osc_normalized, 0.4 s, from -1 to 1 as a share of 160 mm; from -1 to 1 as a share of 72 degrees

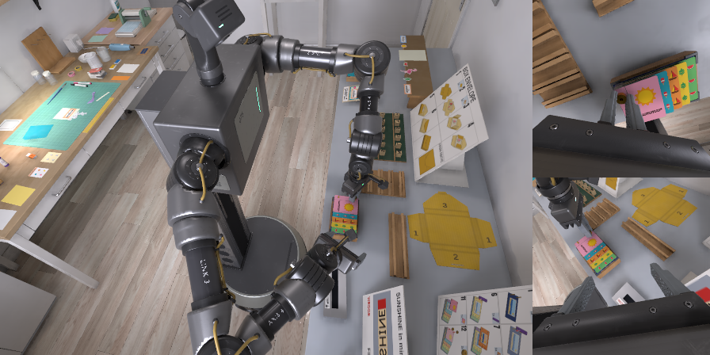R 442 -206 168, 34 62 -71, 87 -48 -1, 98. L 459 38 72, 0 0 -100, -55 -84 0, 16. Base. Camera 397 -610 1018, -24 57 -79, 96 24 -12

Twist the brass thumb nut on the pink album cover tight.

[0.000, 0.000, 0.000, 0.000, 0.000, 0.000, -0.78, 0.002, 0.004, -0.001, 0.000, 0.000, -0.640, 0.82, 0.000, 0.000, 0.000]
